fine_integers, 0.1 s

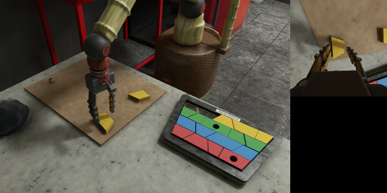R 716 62 69, 1 -1 -100, -98 19 -1, 60. Base. Camera 1137 609 709, -60 -49 -64, -65 76 2
71589,6247,6887,-19980,24190,-178,5955,0,0,0

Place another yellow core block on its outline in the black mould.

71636,6203,5401,-19990,24190,-177,5957,-3,-1,0
